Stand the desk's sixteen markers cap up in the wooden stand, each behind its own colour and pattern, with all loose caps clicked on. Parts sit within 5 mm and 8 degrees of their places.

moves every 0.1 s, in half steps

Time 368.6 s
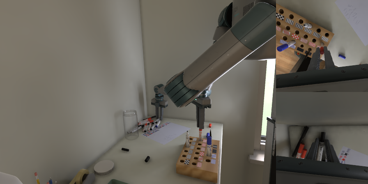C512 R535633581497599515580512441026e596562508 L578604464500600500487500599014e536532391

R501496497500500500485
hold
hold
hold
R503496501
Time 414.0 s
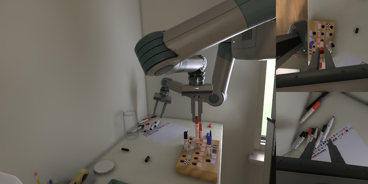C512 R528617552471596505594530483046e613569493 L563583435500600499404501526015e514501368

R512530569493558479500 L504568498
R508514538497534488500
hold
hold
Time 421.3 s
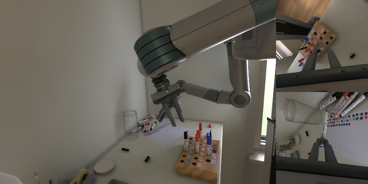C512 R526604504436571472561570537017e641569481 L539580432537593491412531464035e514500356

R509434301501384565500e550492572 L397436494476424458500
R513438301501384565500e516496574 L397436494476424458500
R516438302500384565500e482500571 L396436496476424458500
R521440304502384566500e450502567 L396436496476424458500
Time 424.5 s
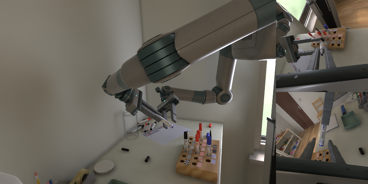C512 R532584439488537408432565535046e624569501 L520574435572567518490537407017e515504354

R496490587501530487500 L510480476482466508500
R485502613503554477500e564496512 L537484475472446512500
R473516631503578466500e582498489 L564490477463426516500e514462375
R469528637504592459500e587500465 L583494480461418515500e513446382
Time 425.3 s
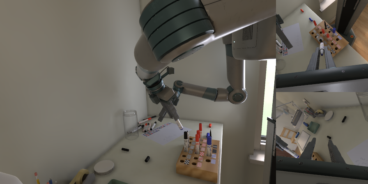C512 R524590477442553438500576565046e644568496 L538572428541586532553506416017e517491327

R482536625501582462500e504506433 L575498483465430510500e500486489
R488538631498582460500e485506439 L576498481463428511500e510530498
R497538640494584455500e468508444 L578500480462426514500e515566511
R502540649490586452500e446508455 L579500477461424515500e510574535
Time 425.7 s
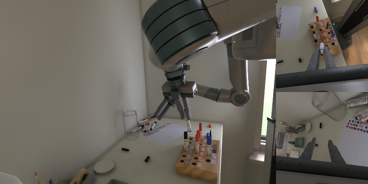C512 R522596497434566465543572554046e643569487 L550572425524593526581496441017e518492325

R508544657487588449500e428508468 L579498477461420516500
R513546664486590447500e410508482 L581498476460418517500
R515552669485592443500 L583504476460418517500
R517558673486592441500 L582516474461420515500
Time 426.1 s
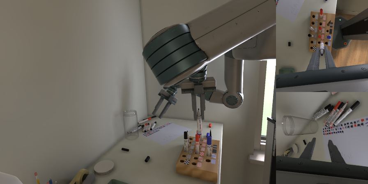C512 R523603519441580486576560525046e632570483 L561572422509599514597495476017e518503337

R514566666490584441500 L569544477468436511500
R512572656493574442500 L549576483478456509500
R509574644495564443500 L528604490487476505500
R507572634497558447500 L515620494
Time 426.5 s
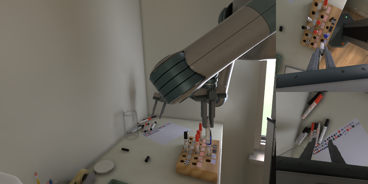C512 R525615546469595501593531482046e613569491 L570584419501600500600499506017e522516349

R506560612498548455500 L507610497
R506546586498538464500 L503588497
R506528554500524478500 L501554497
L501528497
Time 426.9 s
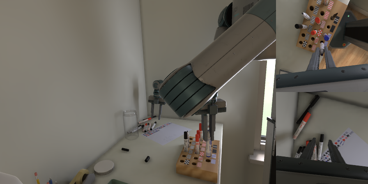C512 R526623560487599504592513463046e599565501 L570598419500600500600500506017e527524347

hold
R501498502
hold
hold
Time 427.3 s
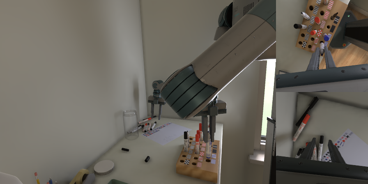C512 R526623561488599505592513462046e598565502 L570598419500600500600500506017e528524346

hold
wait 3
R500498500
hold
hold
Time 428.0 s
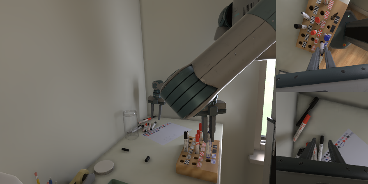C512 R526623561488599505592513462046e597565502 L570598419500600500600500506017e528524346

hold
hold
R503504501500498500480 L502502499
R502512504 L502506499500498500500
R501522506500496500500 L501512502
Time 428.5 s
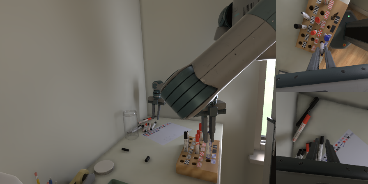C512 R526625561488599505592512463026e597564502 L570599419500600500600500507017e528524346

R499528507500496500500 L501518502
R498530505500496500500 L502522499e503502501
R499528503 L502528499
R498526501 L501542497
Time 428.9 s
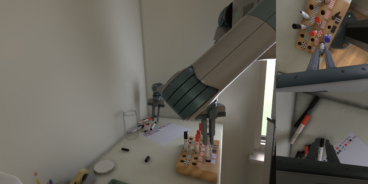C512 R525629562489599504593512465026e597564503 L570603419500600500600500507017e528525346

R500524500 L504554498
R498520501 L501556497
R500516500 L502548499
L501530497
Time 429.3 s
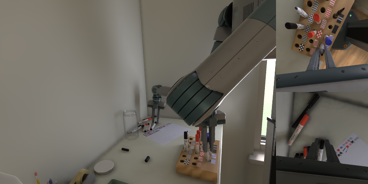C512 R525633563489599504593512465026e597564504 L570611419501600500600499507017e531528346

L502516499
hold
hold
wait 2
R501498497500500500484
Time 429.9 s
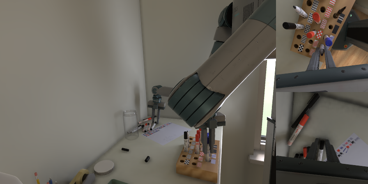C512 R525633563488599504593512465026e597564504 L570612419500600500600500507017e532529345

hold
hold
hold
R504498498
R511496495
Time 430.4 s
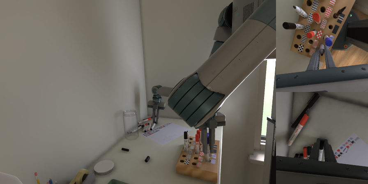C512 R525633562488599504593512465016e597564504 L570612419500600500600500507017e532529345

R520496491
R529496487
R532498489
R527500491
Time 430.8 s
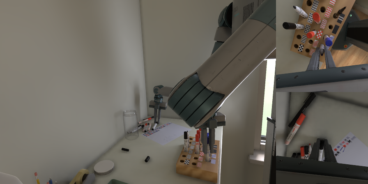C512 R528633561488599504593512465016e600565502 L570612419500600500600500507017e532529345

hold
hold
hold
hold
hold
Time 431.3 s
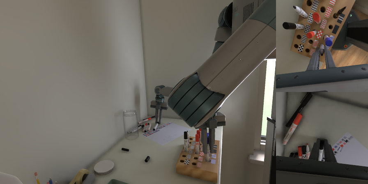C512 R530633561488599504593512465016e601566501 L570612419500600500600500507017e532529345

hold
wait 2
R503498497500500500511
hold
hold
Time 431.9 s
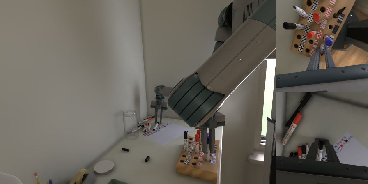C512 R530633560488599504593512465027e602566501 L570612419500600500600500507017e532529345

R502498499
R502492499
R504484498
R499472487
R494462466
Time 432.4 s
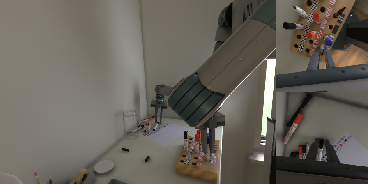C512 R530631560488599504593512465027e602566501 L570612419500600500600500507017e532529345

R485458439
R475458415
R472464410
R473470416
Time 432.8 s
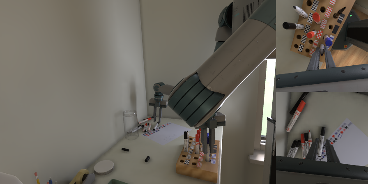C512 R526625548488599504593512465027e601566493 L570612419500600500600500507017e532529345

R480478439e492500466
R489486463
hold
hold
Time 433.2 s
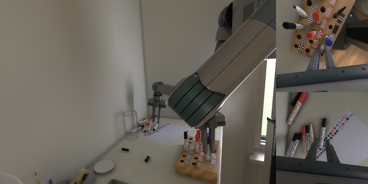C512 R524623542488599504593512464027e600567489 L570612419500600500600499507017e532529345

hold
hold
R500508500
R499518498500498500500
R497530499
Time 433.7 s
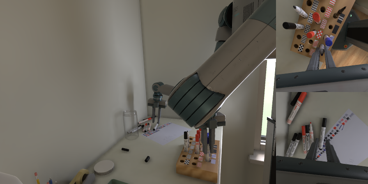C512 R524624542488599504593512465027e600567489 L570612419500600500600500507017e532529345

R497536499
R496538500
R496536502
R498528501
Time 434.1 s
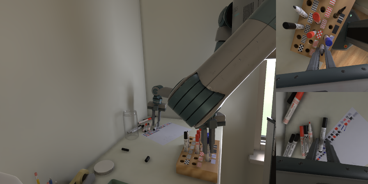C512 R523630542489599504593512465027e600566489 L570612419500600500600500507017e532529345

R500522500
hold
hold
hold
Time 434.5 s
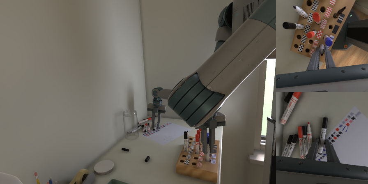C512 R523633542489599504593512465027e600566489 L570612419500600500600500507017e532529345

hold
R502500499500500500483 L502500499500500500517
hold
hold
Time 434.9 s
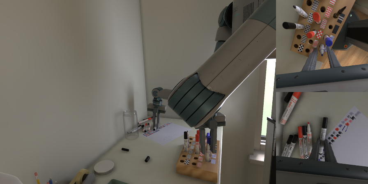C512 R523633542489599504593512465015e600566489 L570612419501600500600499507034e532529345

hold
R500496500 L502498499
R502482499
R502464495501498502500
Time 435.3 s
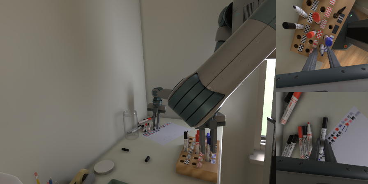C512 R523632542489599504593512465015e600566489 L570612419501600500600499507034e532529345

R503436481502490510500
R501418462502476521500
R497410432502454540500 L503494497
R491408402503434559500 L504484498
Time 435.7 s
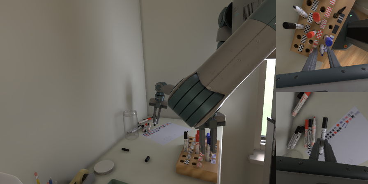C512 R523621536476597503595524479015e605568486 L570612419501600500600499507034e532529345

R487414377503418573500 L502456499
R485418363504410581500e658512483 L500426500
R487428356504406585500e657504505 L489400505497492499500
R489438352502404586500e645496525 L472386512496482495500
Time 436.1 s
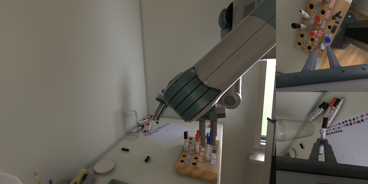C512 R520609516442580485577560522015e628570482 L569601420501600500600499509034e529526346

R494446348503404588500e623490543 L437386527491458489500
R499450348503404588500e594486558 L406392540486436482500
R504454351503406588500e558488565 L377400552481416476500
R508454351502406586500e518492564 L363404560480406474500
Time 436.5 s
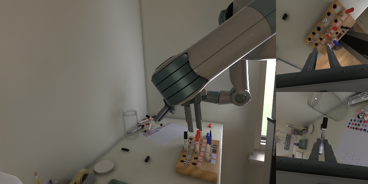C512 R520602492428550451523583551015e645569488 L555585425511599494591492541034e522517348

R514456353502406586500e479498559 L356404565479400472500
R516456354502404586500e444504552 L355406568479398472500
R521456354503404588500 L353404569479396472500
R524458357502404586500 L356408570479398472500e470444558
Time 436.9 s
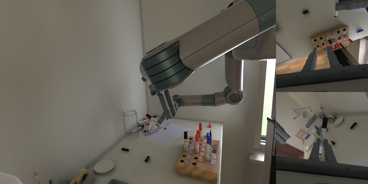C512 R522596469446521419460578547015e640569496 L532571436530595494554489584034e517508354

R526462363502406586500 L367420565482406473500
R528466371502410582500 L388440558484418477500
R524474394503426568500 L431482542489440485500
R521480422502444551500 L475524528492462492500
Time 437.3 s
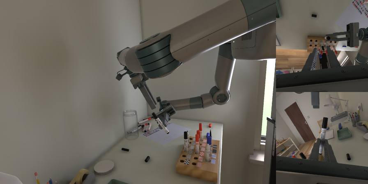C512 R525591450482507402416551519015e621569500 L515563445543590501513492599034e514502363

R515488453503466532500 L513558514497480497500
L533576506
L535570500
L530556500
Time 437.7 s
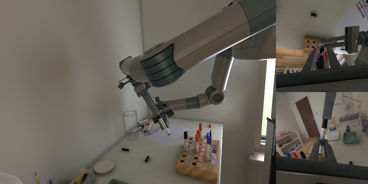C512 R526590446492507401410542510015e615568501 L519573447544590503507493600034e517508364

R502498499500498500500 L519534498
L510518498
hold
hold
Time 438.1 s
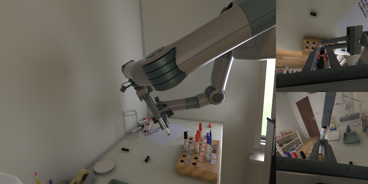C512 R526590446493506400410543509015e614568501 L520577447543590503507493600034e518511364

hold
L502498499500500500475
hold
hold
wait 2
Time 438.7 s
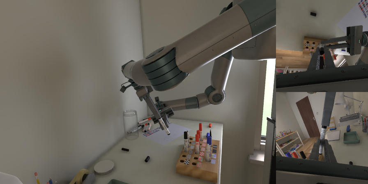C512 R526590446493506400410543509015e614568501 L520577447543590503507494600015e518511364

hold
R501498497500500500531 L504498498500500500504
hold
hold
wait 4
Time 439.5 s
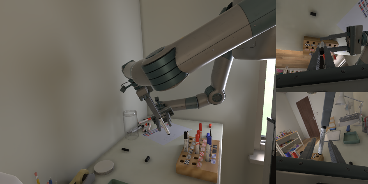C512 R526590446493506400410543509046e614568501 L520577447543590503507494600015e518511364

hold
R503498507
R504498524502502499500
R500498552501510493500 L498492496501500502500
R494502579502524480500 L495480493
